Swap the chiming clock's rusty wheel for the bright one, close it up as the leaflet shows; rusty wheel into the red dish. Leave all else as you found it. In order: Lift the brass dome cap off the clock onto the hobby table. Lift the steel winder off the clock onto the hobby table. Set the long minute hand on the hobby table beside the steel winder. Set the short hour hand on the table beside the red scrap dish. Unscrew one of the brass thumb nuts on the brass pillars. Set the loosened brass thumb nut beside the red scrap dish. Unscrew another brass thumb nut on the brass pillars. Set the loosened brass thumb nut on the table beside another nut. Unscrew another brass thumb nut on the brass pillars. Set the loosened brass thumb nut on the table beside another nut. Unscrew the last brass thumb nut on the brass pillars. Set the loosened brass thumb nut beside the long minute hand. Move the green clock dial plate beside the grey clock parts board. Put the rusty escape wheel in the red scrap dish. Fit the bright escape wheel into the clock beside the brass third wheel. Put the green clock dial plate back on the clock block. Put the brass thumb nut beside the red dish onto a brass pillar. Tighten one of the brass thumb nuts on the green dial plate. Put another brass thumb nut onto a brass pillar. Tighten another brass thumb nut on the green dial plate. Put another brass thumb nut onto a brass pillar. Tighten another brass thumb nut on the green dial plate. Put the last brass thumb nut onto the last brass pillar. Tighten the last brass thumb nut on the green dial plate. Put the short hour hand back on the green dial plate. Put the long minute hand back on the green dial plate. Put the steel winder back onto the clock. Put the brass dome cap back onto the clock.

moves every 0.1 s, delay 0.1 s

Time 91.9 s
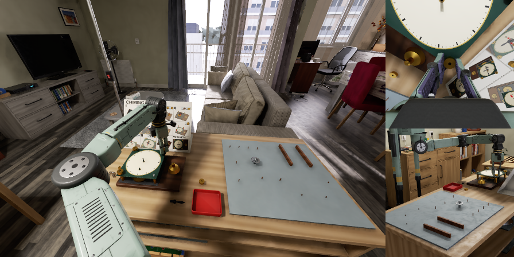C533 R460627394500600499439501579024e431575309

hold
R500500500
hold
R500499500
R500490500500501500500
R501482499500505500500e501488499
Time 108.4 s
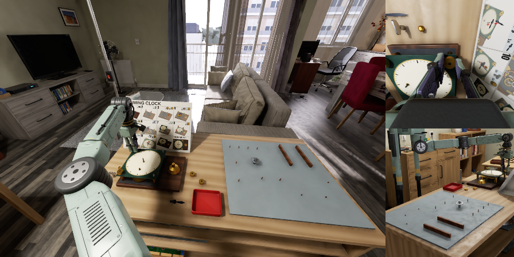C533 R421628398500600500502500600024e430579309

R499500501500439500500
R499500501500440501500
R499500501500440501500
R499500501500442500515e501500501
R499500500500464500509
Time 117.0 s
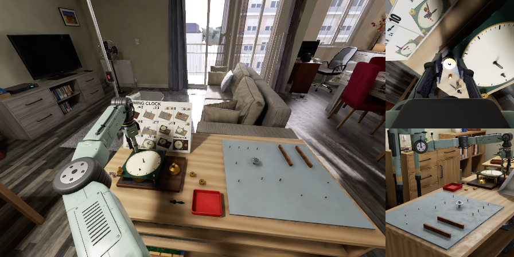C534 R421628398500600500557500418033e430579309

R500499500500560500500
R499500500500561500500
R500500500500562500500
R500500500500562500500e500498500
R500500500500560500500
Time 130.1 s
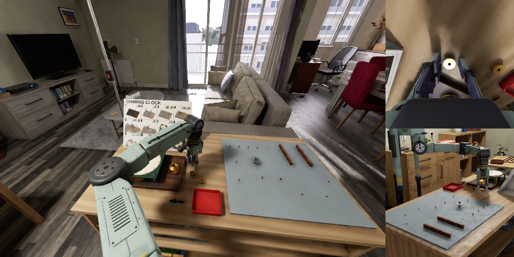C534 R500645385500600499546500411038e440588318

R494465498501512500500
R487457496500521500500
R474454492500528500500e484476486
R463458488500530500500e478478479
R454465485500531500500e474477473
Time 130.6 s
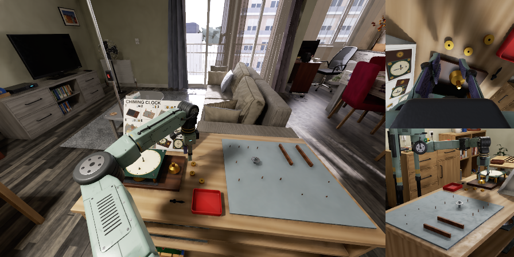C534 R492626383500600501516501401042e436580315

R448471484499532500500e473474468
R445479483499532500500e473483466
R442484482499532500500e474490464
R441489482500532500500e476485461
R440491481500532501500e479488463
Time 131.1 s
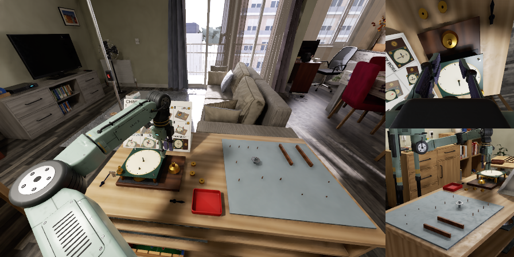C534 R464613374500600500460500409042e422571298

R440495481500532501500e481499465
R442499482499532500500e484506470
R440502481499532500500e485508469
R442504481500532500500e487508471
R446509483500529501500e490508475
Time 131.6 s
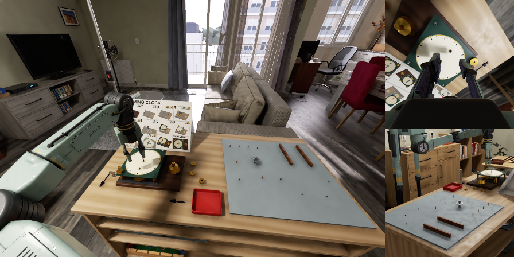C534 R433612364500600500416501445042e412570280

R454512486500526501500e492510479
R469515490500519501500e495509487
R485515495500511500500
R495511499
hold
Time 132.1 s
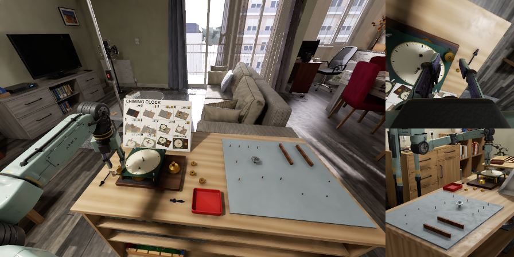C533 R416618359501600500403501477042e408574271

hold
hold
hold
R501509500500506501500e499501499
R501518500500511501500e499506499
R501522500500510500500e498509498
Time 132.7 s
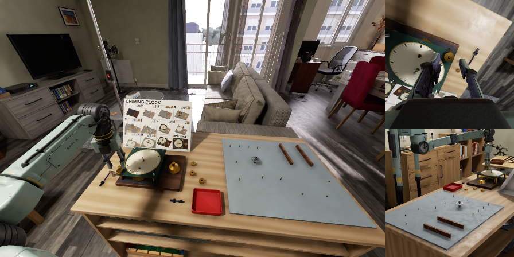C533 R416618359500600500403500477042e408575271

R500520500
R500510500
hold
hold
R500499500500500500476
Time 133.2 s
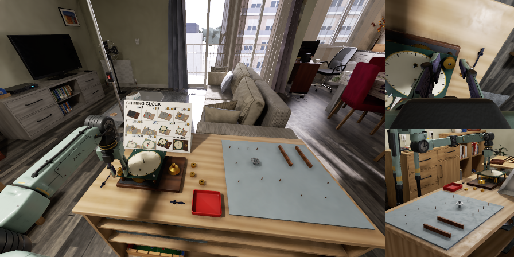C533 R417630359500600500401500489042e408581270

hold
hold
hold
hold
hold
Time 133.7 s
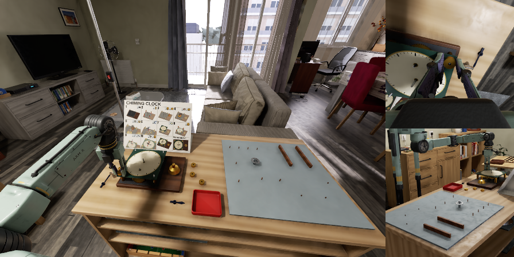C534 R417630359500600500401500489025e408581270

hold
R500500500500500500490
hold
hold
hold
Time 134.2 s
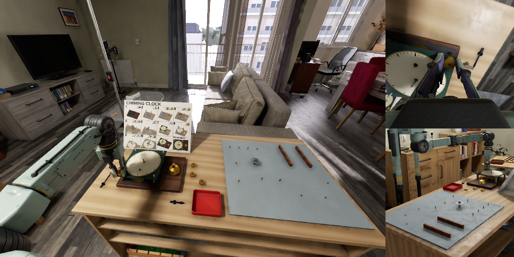C533 R416630359500600500401500489024e408581270

hold
R500500500500476500500
R500500500500452500500e500500499
R500500500500441500500
R500499500500438500500e500497499
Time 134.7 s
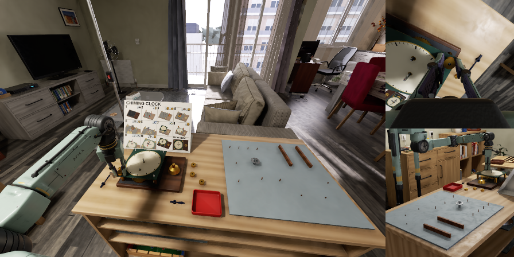C533 R416630359500600500405500468024e408581270

R500499500500439500500
R501499500500438500500e500496499
R501499500500439500500
R501499500500440500500e500498500
R500499500500439500500
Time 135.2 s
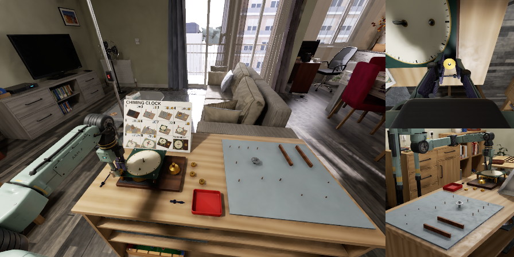C534 R417629359500600500496500400024e408579270

R500499500500440500500e500498500
R501499500500440500500e500497500
R501499500500438500500
R501499500500440500500e500498500
R500499500500440499500e500495499
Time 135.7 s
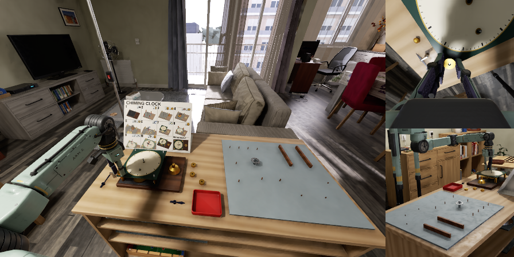C534 R417629359500600500587500452024e408580270

R500499500500439499500
R500499500500440500500e500498499
R500499500500439500500
R500499500500440499500e500497500
R500499500500439499500
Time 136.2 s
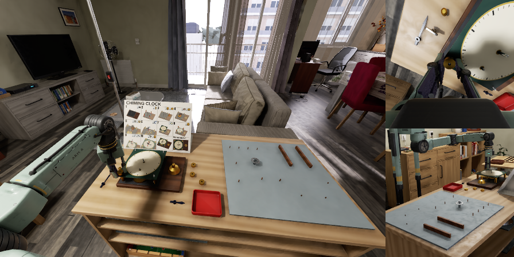C534 R417629359500600500584500555024e408578270

R500499500500439500500e501494501
R500499500500440500500
R500499500500438500500e500496499
R500499500500440500500
R500499500500439500500e500495499
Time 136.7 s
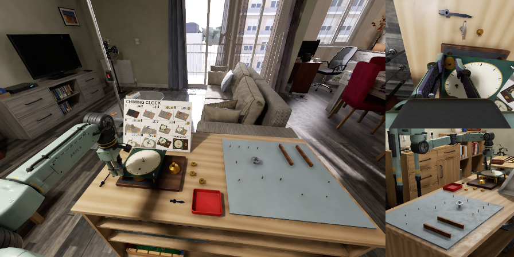C534 R417628359500600500501500600024e408575269

R500499500500439500500e501494500
R500499500500443500515
R500499500500463500509
R500499501500488500500
R500501500500521500500e500499500
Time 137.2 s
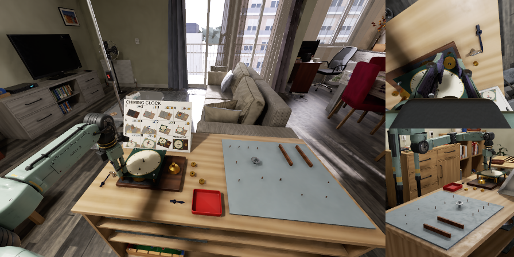C534 R417628359500600500413500549031e408574269

R500501500500547500500
R500500500500559500500e500502501
R500500500500561500500
R500500500500560500505e500502501
R501500500500562500500
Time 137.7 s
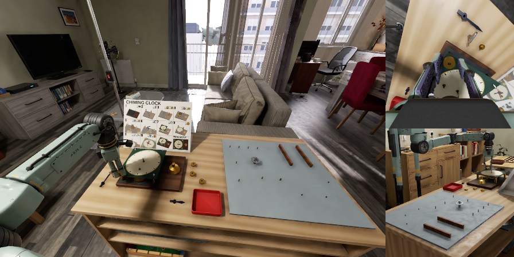C533 R417628359500600500458500591036e408575270

R501500500500561500500e500503502
R501500500500562500500
R500500500500561500500e500502501
R500500500500561500500
R500500500500560500500e500501500
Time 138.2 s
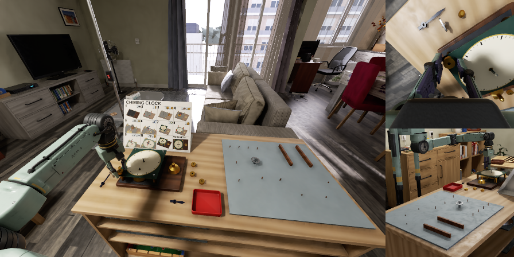C533 R417628359500600500570500571033e408577270

R500500500500561500500
R500500499500562500500e500501500
R500500499500561500500
R500500499500561500500e500500500
R500500500500561500500
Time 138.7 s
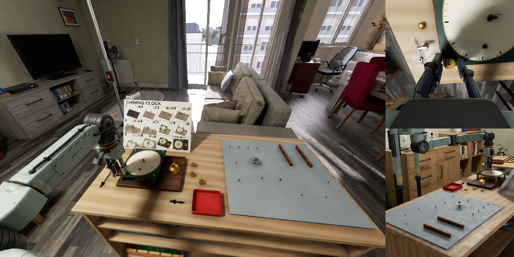C534 R417628359500600500596500471033e408578270

R500500500500561500500e500502500
R500500500500560500500
R500500500500560500500e500499499
R500500500500562500500
R499500500500561500500e500501500
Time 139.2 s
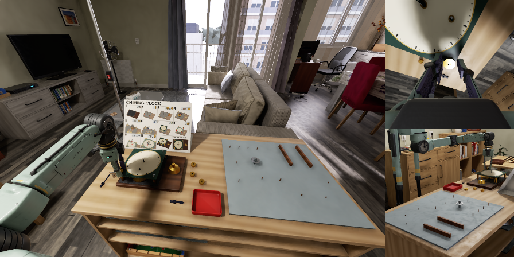C533 R417628359500600499529499404033e408579270

R500500501501560500500
R499500501501561500500e500499500
R500500500500561500500
R499500500500561501500e500499500
R500500500500558500500
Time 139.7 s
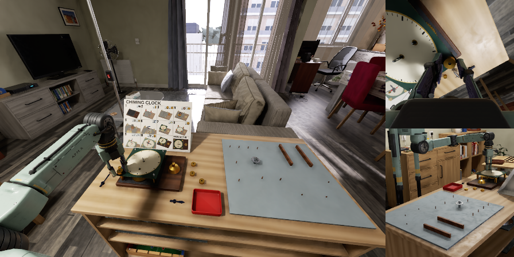C533 R417628359500600500428500430033e408579270

R500500500500536500500
R500501500500514500500
R500500500
hold
R500500500500500500485
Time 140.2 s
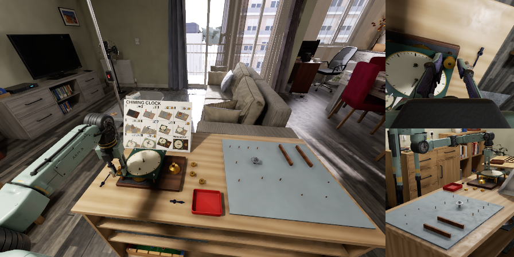C534 R416628359499600500401499489033e408580270

R500500500500499499500
R500500500500495499500
R500500500500475500500e500497500
R500500500500454500500
R500500500500442500500e500496500
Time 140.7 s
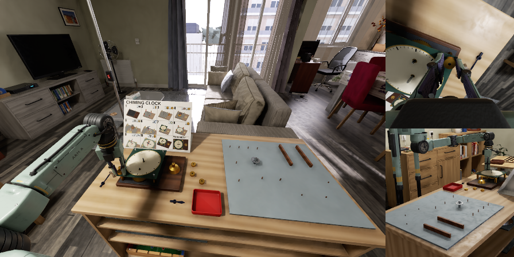C533 R417628359500600500403500475025e408580270

R500500500500439500500
R500500500500439500490
R500500500500439500500e500498500
R500500500500438500500
R500500500500439500500e500497500
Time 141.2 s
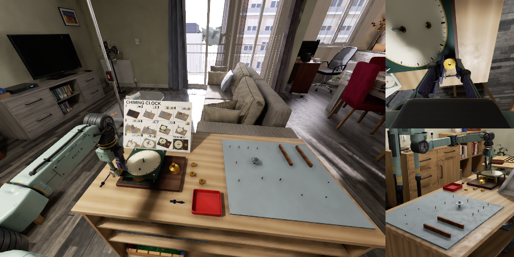C533 R417628359500600500486500401024e408579270

R500500500500439500500
R500500500500440500500e500496499
R500500500500439500500
R500500500500439500500
R500500500500440500500e500497499
